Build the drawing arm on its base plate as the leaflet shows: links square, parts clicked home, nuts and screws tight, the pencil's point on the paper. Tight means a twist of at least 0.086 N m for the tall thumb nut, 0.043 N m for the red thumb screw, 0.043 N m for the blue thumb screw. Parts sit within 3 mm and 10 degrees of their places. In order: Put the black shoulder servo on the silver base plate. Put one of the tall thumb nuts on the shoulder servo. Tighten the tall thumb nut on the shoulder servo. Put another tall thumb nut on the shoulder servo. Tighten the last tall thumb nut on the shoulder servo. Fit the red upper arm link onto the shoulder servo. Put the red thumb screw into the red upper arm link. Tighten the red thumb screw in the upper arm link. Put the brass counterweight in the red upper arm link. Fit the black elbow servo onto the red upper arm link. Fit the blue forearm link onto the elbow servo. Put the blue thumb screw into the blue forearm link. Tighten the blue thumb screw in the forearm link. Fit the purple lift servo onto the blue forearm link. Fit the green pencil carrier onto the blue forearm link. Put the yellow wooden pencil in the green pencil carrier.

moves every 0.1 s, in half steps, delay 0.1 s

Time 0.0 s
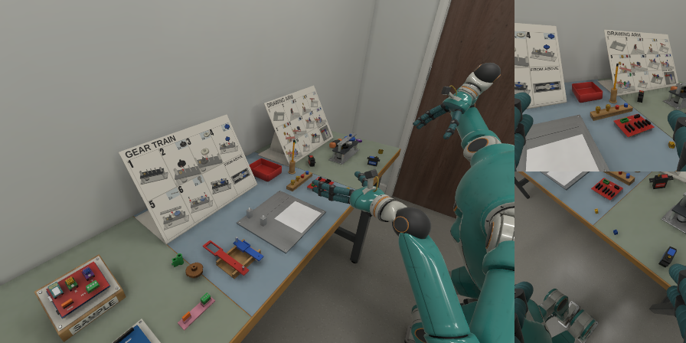C531 R659591475439578486489510599126t500425646i512574647m488574647e725590535 L558602410460510591592499540126t500575645i512426647m488426647e596641298

hold
R500496500 L500496500
R501488498e501488498 L500486500e500492503
R501476498e501476498 L501474498e499482504
R500466500e504468498 L501464498e500472503
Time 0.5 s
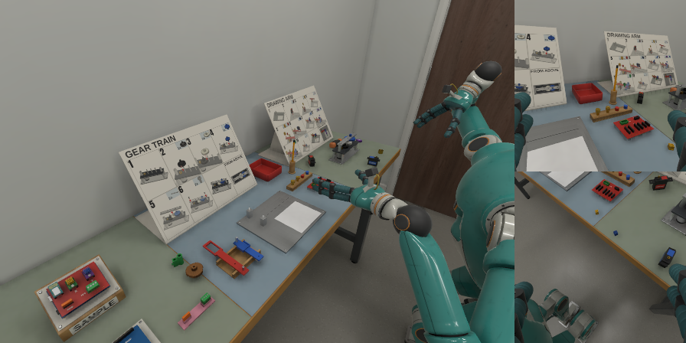C531 R659589475439578486489510599126t500425646i512574647m488574647e725589535 L558599409460510591592499540126t500575645i512426647m488426647e596641299

R500456500502500501500e508458494 L500456500500500500500e497464503
R501446498e514448491 L500446500e495454503
R501448498e512450492 L500448500e496454502
R500456500e508458497 L502454501502500501500e502458501
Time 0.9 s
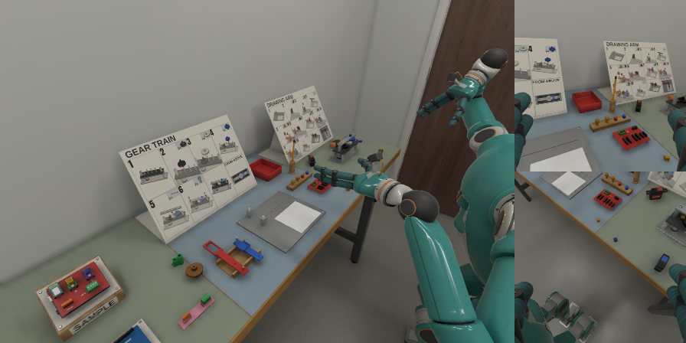C531 R660579475439578486489509599126t500425646i512574647m488574647e727579533 L558589409460510591592499540126t500575645i512426647m488426647e595632299

R500460500e505462497 L502458501e504462501
R500458500e505460497 L501458498e502460501
R500458500e507462495 L500460497e502462501
R503462500e508464497 L500462500e502464501
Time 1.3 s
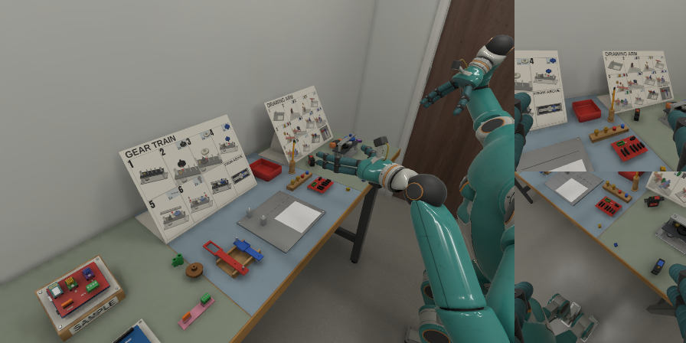C531 R660568474439578486489509599126t500425646i512574647m488574647e729567532 L559578409460509591592500540126t500575645i512426647m488426647e595621300

R503460500502500501500e508462497 L500460500e504460501
R501458498e508458497 L501456498e506458500
R501458498e508458497 L503458500499500502500e506458500
R500460500e508460497 L500458500e507458501
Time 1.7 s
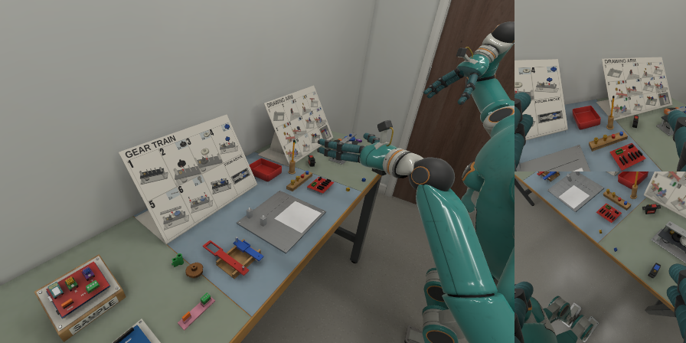C531 R660560474439578487489508599126t500425646i512574647m488574647e731560531 L559570409460509591592500540126t500575645i512426647m488426647e595614300

R500458500e508460497 L500458500500500500500e510456498
R500458500e510458495 L500458500e510454498
R500460500e511460494 L500462500e511458499
R500462500e511462494 L500464500e514458499
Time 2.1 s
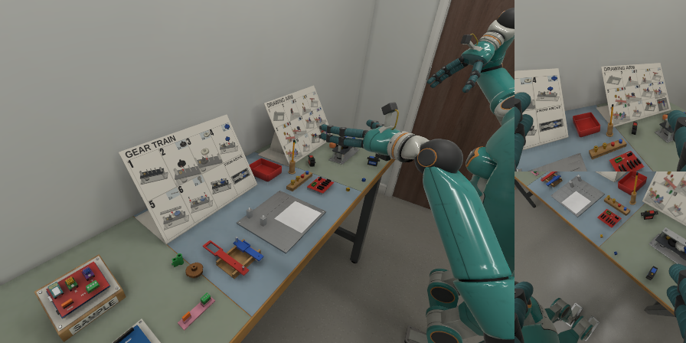C531 R660550474439578486489508599126t500425646i512574647m488574647e733548530 L559559409460509591592500540126t500575645i512426647m488426647e598602300

R497470500e511468494 L499472502e518460497
R495484503498500499500e508478494 L497488503498500499500e518468497
R493496505e501492498 L496504502498500496500e511484496
R495502503498502499500e494500500 L496508502
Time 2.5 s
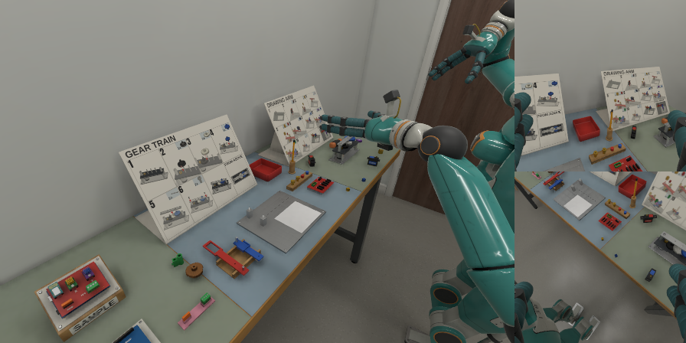C531 R659546475439578486489509599126t500425646i512574647m488574647e735544529 L558556409461510591592500540126t500575645i512426647m488426647e601596299

Re494500500
R503494500502500501500 L501492498
R503498500
hold
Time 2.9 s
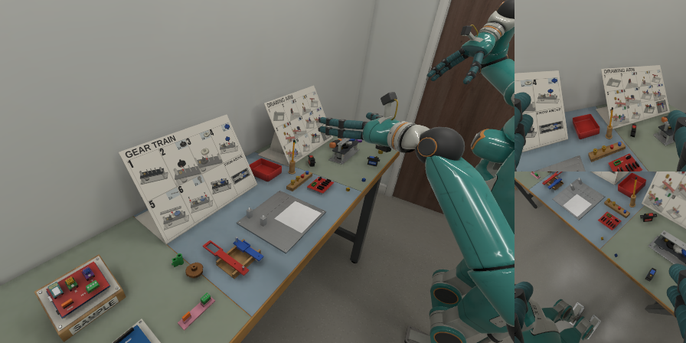C531 R659546475440578486489510599126t500425646i512574647m488574647e734544529 L558557410461510591592499540126t500575645i512426647m488426647e601596299

hold
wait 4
L502494501t500499500i500501500m500501500
L503472508496500499500t500491500i500509500m500509500
L509450521491502498500t500488500i500512500m500512500
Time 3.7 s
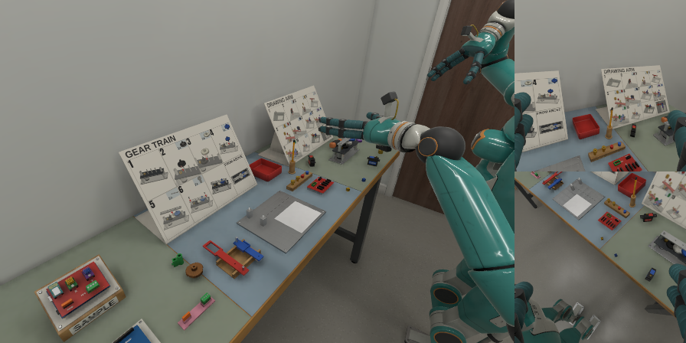C531 R659546475439578486489510599126t500425646i512574647m488574647e734544529 L558556410461510591592499540126t500575645i512426647m488426647e601596300

L519438548489502498500t500489500i500511500m500511500
L531438574485502495500t500492500i500511500m500511500
L536442587485502495500t500493500i500511500m500511500e420420592
L538446591484502497500t500494500i500511500m500511500e427434614
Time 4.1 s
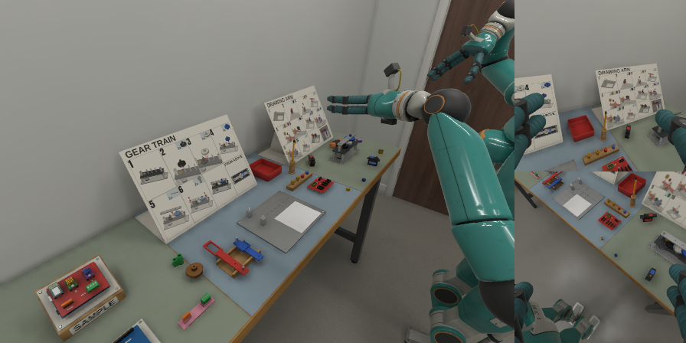C531 R659546475439578486489509599126t500425646i512574647m488574647e734544529 L562545420462519591592500539105t500562646i512440647m488440647e588580308

L541460599484502497500t500494500i500511500m500511500e439438628
L546468606484502497500t500494500i500511500m500511500e457436632
L547496610483502496500t500493500i500511500m500511500
L549514609484504497500t500492500i500511500m500511500
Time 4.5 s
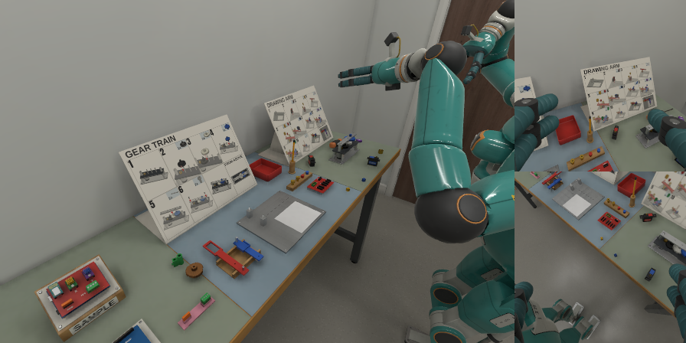C531 R659546475439578486489509599126t500425646i512574647m488574647e734544529 L572536444464533587593502537081t500553646i512455647m488455647e574564342

L545538603484504497500t500491500i500512500m500512500
L542552598484502497500t500491500i500512500m500512500
L537570585484502497500t500491500i500506500m500506500
L532586570484502497500t500491500i500506500m500506500
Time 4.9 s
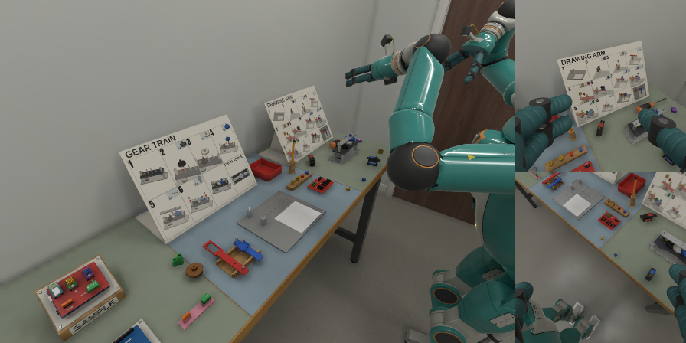C531 R659546475439578486489509599126t500425646i512574647m488574647e734544529 L582546467467545583593504535058t500543646i512468647m488468647e574562364

L519602545484502497500t500489500
L510612525484504497500t500498499i500503499m500503499
L505618510483504496500t500489498i500510498m500510498
L503618503483502496500t500494500i500501500m500501500e508556497
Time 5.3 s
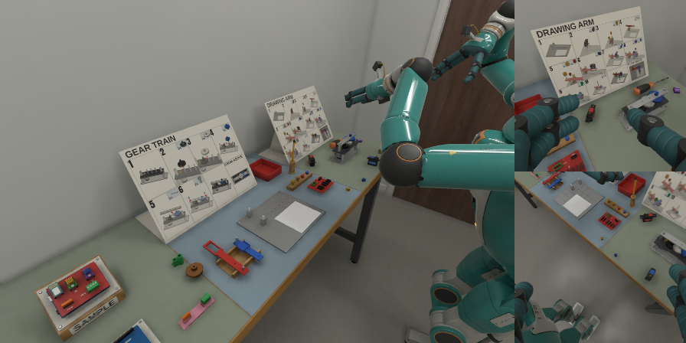C531 R659546475439578486489509599126t500425646i512574647m488574647e734544529 L586566475469554578594506533045t500534646i512472647m488472647e576569369

L501608498484502497500t500490498i500506499m500506499
L501598498486502498500t500499501i500496501m500496501
L500576500490502499500
L500560500491502498500t500502501
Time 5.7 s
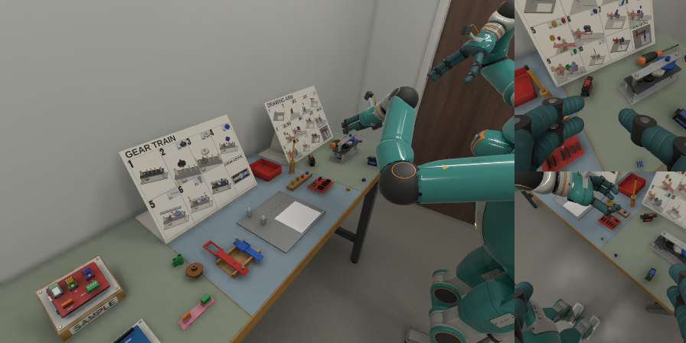C531 R659546475439578486489509599126t500425646i512574647m488574647e734544529 L586590476471564571595508531032t500526645i512477646m488477646e578579368

L500534500
L500512500
hold
hold
